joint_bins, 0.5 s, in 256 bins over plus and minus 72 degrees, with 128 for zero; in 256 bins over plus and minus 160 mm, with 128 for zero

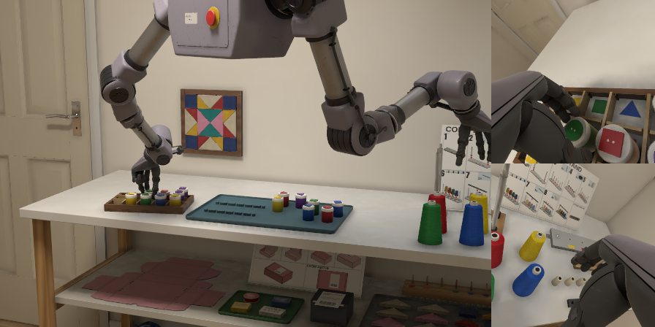R joints 18 -1 95 -1 -76 0, 576 -267 262, 0 0 -100, 100 0 0, 96, tips 15 -12 123, 26 105 124, 5 106 125, -16 106 122, -40 102 103. L joints -30 41 70 -1 -45 109, 162 689 52, 0 0 -100, -2 -100 0, 44, tips 15 -17 125, 23 -77 126, 5 -76 125, -12 -41 61, -27 -38 57. Torso joints 738. Base. Camera -960 -1298 610, 60 78 -20, 79 -61 0

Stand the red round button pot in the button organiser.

128 128 128 128 128 128 255 128 128 128 128 128 128 128 128 128 128 128 128 128 128 128 117 136 143 132 123 133 119 128 128 128 128 129 128 128 128 128 128 129 130 128 129 129 128 128 128 128
